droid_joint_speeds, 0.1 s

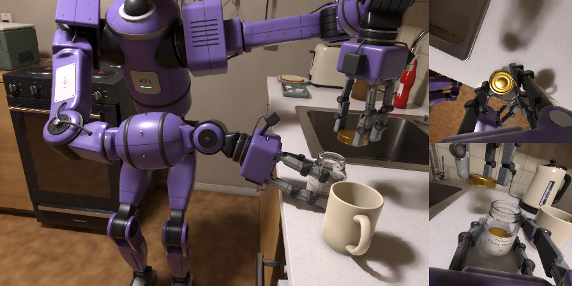R joints 92 3 -63 82 -142 25 16, 459 498 47, 13 97 -22, 99 -13 0, 67. L joints -41 94 83 98 -78 100 135, 407 548 143, 0 0 -100, 78 63 0, 52. Torso joints 372. Camera 1029 331 366, -90 -10 -42, -13 99 5

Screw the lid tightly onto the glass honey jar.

[0.00, -0.01, 0.00, -0.01, 0.00, 0.00, 0.00, 0.57, 0.04, 0.40, -0.06, -0.09, 0.09, -0.07, 0.52, 0.67, 0.000]
